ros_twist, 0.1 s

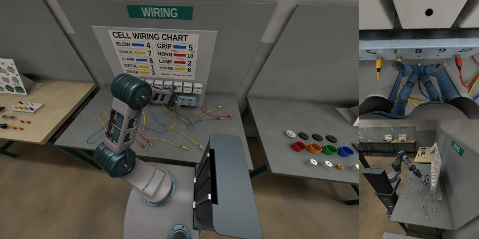R 57 -563 86, -2 -63 -78, -69 57 -45, 4, tips 0 -9 155, 9 0 155, 0 14 157, -15 0 157. Base. Head -83 52. Camera -51 88 736, 7 -62 -78, -99 -12 0

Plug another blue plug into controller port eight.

twist: {linear: {x: 0.008, y: -0.027, z: 0.007}, angular: {x: 0.00, y: 0.00, z: 0.00}}
gripper: {position: 0.000}
thumb: {thumb_x: 0.000, thumb_y: 0.000, thumb_z: 0.000}
index: {index_x: 0.000, index_y: 0.000, index_z: 0.000}
middle: {middle_x: 0.000, middle_y: 0.000, middle_z: 0.000}
ring: {ring_x: 0.000, ring_y: 0.000, ring_z: 0.000}
cmd_vel: {linear: {x: 0.000, y: 0.000}, angular: {z: 0.00}}
head: {pan: 0.00, tilt: 0.00}
